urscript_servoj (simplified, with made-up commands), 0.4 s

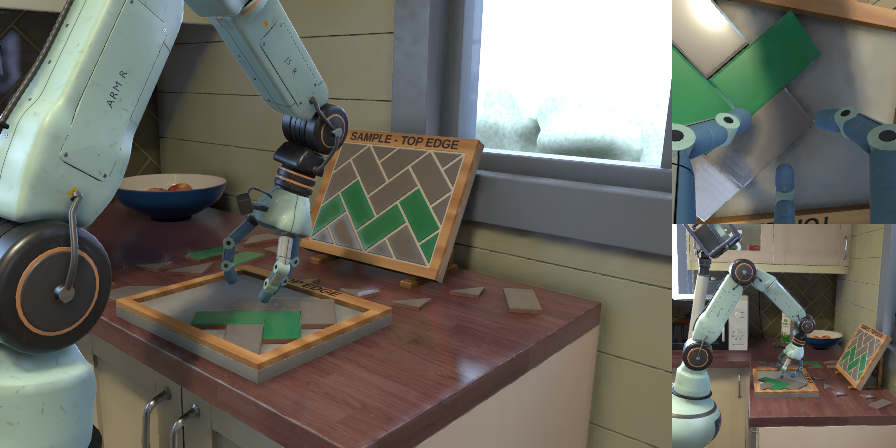R joints -9 13 111 12 64 -65, 335 105 58, -32 16 -93, 39 92 2, 61, tips 0 -39 146, 33 19 146, -33 20 146. Torso joints 232. Base. Camera -251 -601 359, 71 67 -22, 68 -73 1
servoj([-0.1540, 0.2309, 1.9432, 0.2028, 1.1113, -1.1356])
rq_move(145)
set_thumb([0.000, -0.039, 0.146])
set_index([0.033, 0.019, 0.146])
set_middle([-0.033, 0.020, 0.146])
set_torso([0.232])
set_base([0.000, 0.000, 0.0000])

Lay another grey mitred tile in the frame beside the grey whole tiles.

servoj([-0.3786, 0.1080, 2.0579, 0.1264, 0.9051, -0.8557])
rq_move(136)
set_thumb([0.000, -0.041, 0.146])
set_index([0.036, 0.020, 0.146])
set_middle([-0.037, 0.021, 0.147])
